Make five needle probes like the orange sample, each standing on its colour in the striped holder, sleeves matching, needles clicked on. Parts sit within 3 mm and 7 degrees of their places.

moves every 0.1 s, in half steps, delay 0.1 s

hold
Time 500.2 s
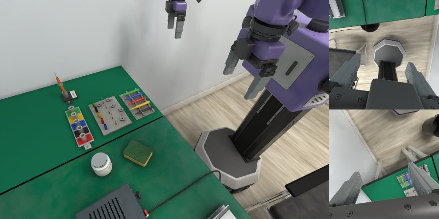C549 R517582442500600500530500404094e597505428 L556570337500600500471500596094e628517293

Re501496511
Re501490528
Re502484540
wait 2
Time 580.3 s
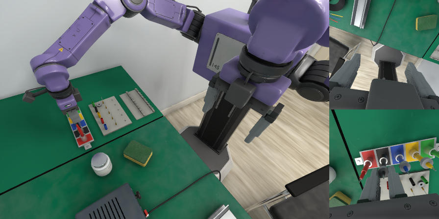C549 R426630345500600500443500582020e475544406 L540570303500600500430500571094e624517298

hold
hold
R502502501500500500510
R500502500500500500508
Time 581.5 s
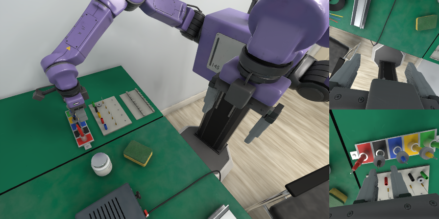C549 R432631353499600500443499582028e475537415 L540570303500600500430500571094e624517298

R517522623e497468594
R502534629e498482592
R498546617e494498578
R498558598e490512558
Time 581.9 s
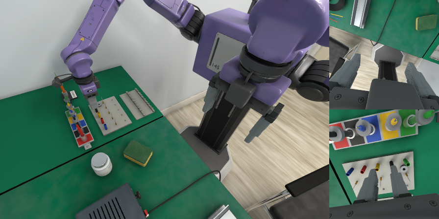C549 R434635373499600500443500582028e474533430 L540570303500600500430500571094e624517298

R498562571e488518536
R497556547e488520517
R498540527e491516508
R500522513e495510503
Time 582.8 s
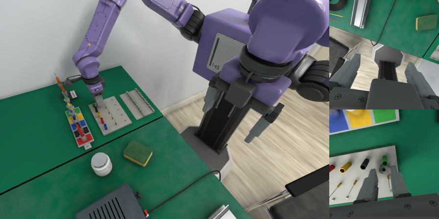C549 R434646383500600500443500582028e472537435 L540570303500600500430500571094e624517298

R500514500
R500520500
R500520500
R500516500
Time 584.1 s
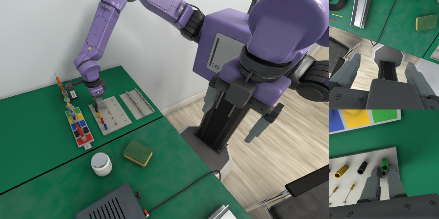C549 R434649383500600500443500582020e471539434 L540570303500600500430500571094e624517298

R500446500
R501424498
R504404489
R505392470e528452503
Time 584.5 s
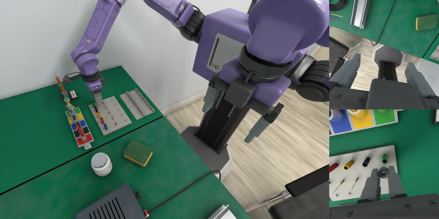C549 R434638383500600500443500582020e474533437 L540570303500600500430500571094e624517298

R508400437e526460473
R511418407e519474441
R515442383e511492420
R517456371e509502408
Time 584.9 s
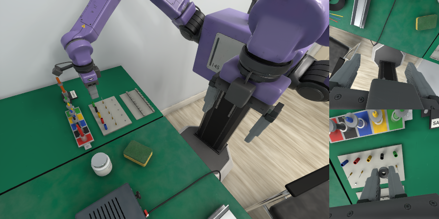C549 R435624370500600500443500582020e477528430 L540570303500600500430500571094e624517298

R516464366e509512402
R514468366e509520400
R497480373e508536397
R479492384
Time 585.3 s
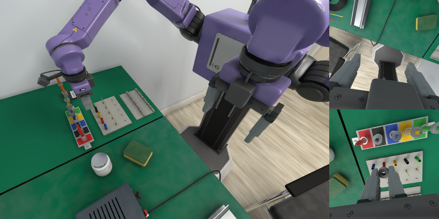C549 R437618349500600501443500582020e479531414 L540570303500600500430500571094e624517298

R468504412
R466510443
R475510473
hold
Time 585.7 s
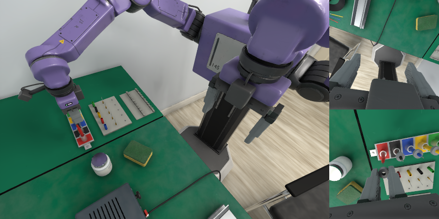C549 R432619337500600500443500582020e479540402 L540570303500600500430500571094e624517298

hold
hold
R500500500
hold
R500504500
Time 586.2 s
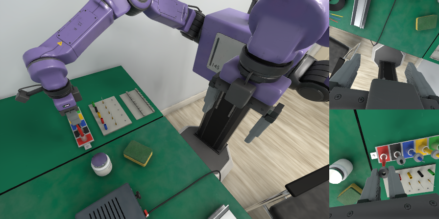C549 R432619337500600500443500582020e479540402 L540570303500600500430500571094e624517298

R500510500
R500518500
R500524500
R500528500
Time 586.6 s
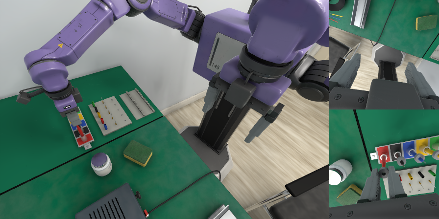C549 R432621337500600500443500582020e478541402 L540570303500600500430500571094e624517298

R500530500
R500530500
R500528500
R500528500
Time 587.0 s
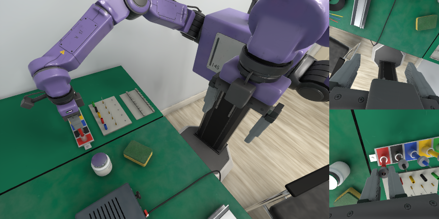C549 R432626337500600500443500582020e478543401 L540570303500600500430500571094e624517298

R500526500
R500522500
hold
hold
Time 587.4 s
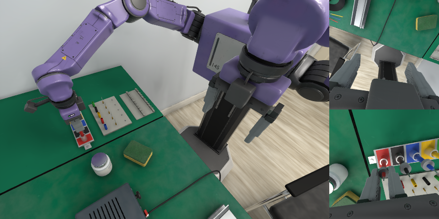C549 R432630337500600500443500582020e477546401 L540570303500600500430500571094e624517298

hold
hold
R500500500500500500510
R500500500500500500508
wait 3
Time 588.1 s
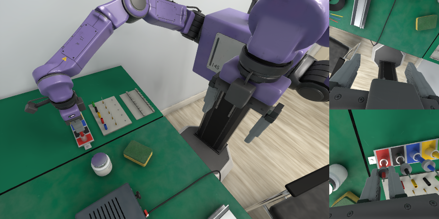C549 R432631336500600500443500582028e477546401 L540570303500600500430500571094e624517298

hold
R507498504
R519498513
R539494529
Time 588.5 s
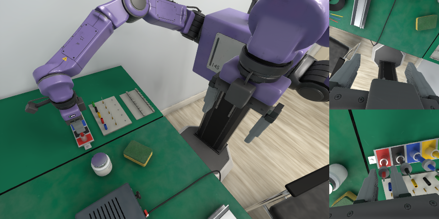C549 R433631337500600500443500582028e477545401 L540570303500600500430500571094e624517298

R564490548e509434551
R588488564500500500488
R604492576
R609504578
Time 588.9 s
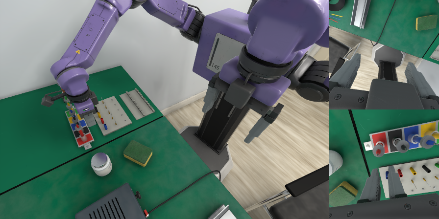C549 R445629346499600500443500582016e479533411 L540570303500600500430500571094e624517298

R602522575
R581546560
R550572539e496504499
R524582518e488524477
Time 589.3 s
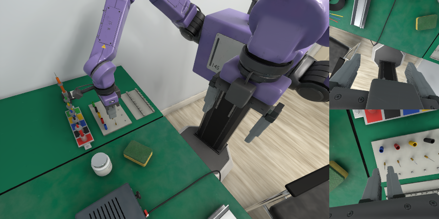C549 R459635356499600500443500582016e480527418 L540570303500600500430500571094e624517298

R508574507
R502552501
hold
hold
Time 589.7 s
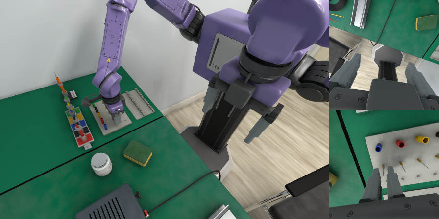C549 R460645357500600500443500582016e478532414 L540570303500600500430500571094e624517298

hold
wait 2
R500508500
R500516500
R500522500
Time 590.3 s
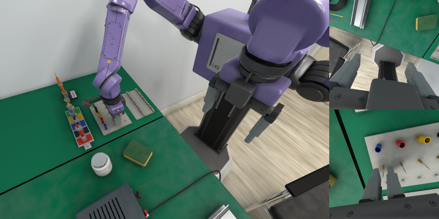C549 R460645357500600500443500582016e478532414 L540570303500600500430500571094e624517298

R500522500
R500516500
hold
hold
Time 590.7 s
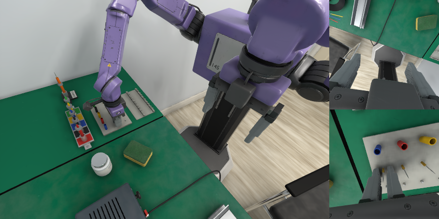C549 R460649357500600500443500582016e477534413 L540570303500600500430500571094e624517298

R500500500500500500484
hold
hold
hold
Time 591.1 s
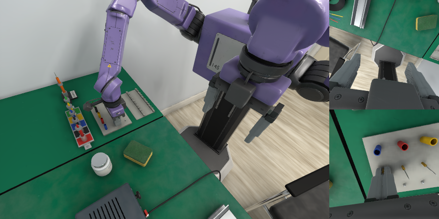C549 R460649357500600500443500582004e477534413 L540570303500600500430500571094e624517298

R500498500
R500488500
R500472500
R500450500
R500428500
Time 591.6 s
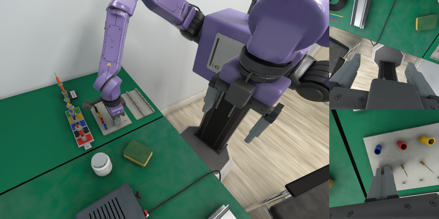C549 R460646357500600500443500582004e478532414 L540570303500600500430500571094e624517298

R495406496e522454530
R485390489e524456529
R463392471e519470513
R441404456e509494492
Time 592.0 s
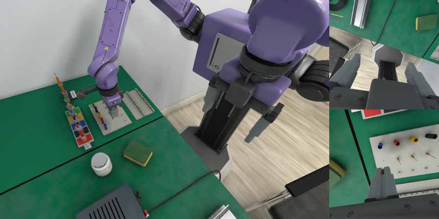C549 R458632356500600500443500582004e480527418 L540570303500600500430500571094e624517298

R420424441e498516466
R407440432e492534447
R403462429e488550433
R407482432e488562427
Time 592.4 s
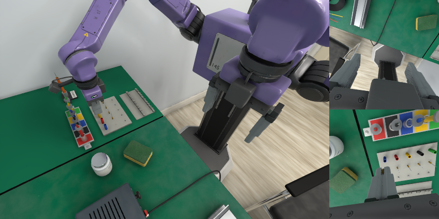C549 R445619347500600501443500582004e481527415 L540570303500600500430500571094e624517298

R426498444
R445508461
R469508479
R486506491
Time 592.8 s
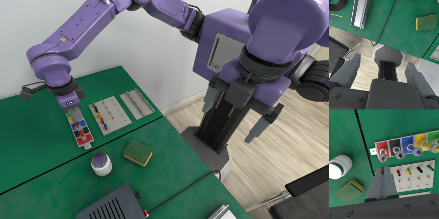C549 R434618338500600500443500582004e479537404 L540570303500600500430500571094e624517298

hold
hold
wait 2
R500504500
R500506500
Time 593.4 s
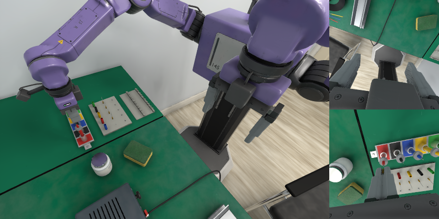C549 R433619337500600500443500582004e479539403 L540570303500600500430500571094e624517298

R500510500
R500512500
R500514500
R500514500
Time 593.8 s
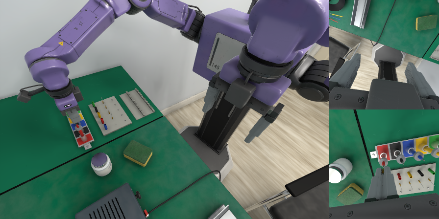C549 R432620337500600500443500582004e479540402 L540570303500600500430500571094e624517298

R500514500
R500514500
R500514500
R500512500
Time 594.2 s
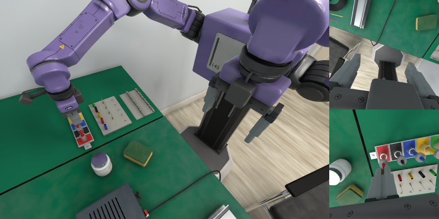C549 R432623337500600500443500582004e478541402 L540570303500600500430500571094e624517298

R500512500
R500514500
R500516500
R499520502
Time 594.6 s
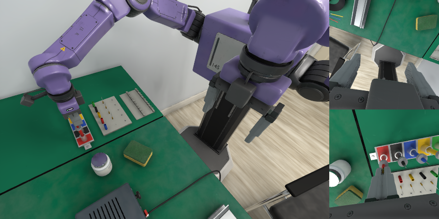C549 R433624337499600500443500582004e478542402 L540570303500600500430500571094e624517298

R499526502
R498502499
hold
R498502499501500498500
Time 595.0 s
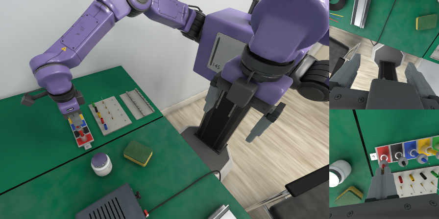C549 R433624337499600500443500582004e478542402 L540570303500600500430500571094e624517298

hold
hold
hold
R501494503
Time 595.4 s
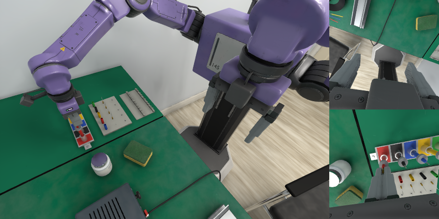C549 R432623337500600500443500582004e478542402 L540570303500600500430500571094e624517298

R501488503
R499486502
hold
R500494500
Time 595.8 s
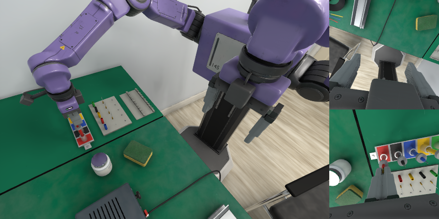C549 R433622337500600500443500582004e478541403 L540570303500600500430500571094e624517298

hold
hold
hold
R500506500
R500512500500500500512
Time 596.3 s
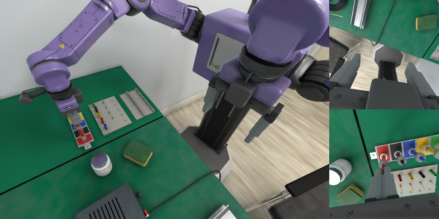C549 R432622337500600500443500582004e478541403 L540570303500600500430500571094e624517298

R500514500
hold
hold
R504500501
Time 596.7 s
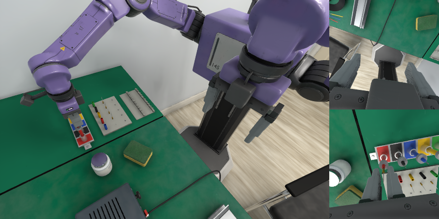C549 R432624337500600500443500582016e478541402 L540570303500600500430500571094e624517298

R514498509
R527498519
R551498544
R571504567
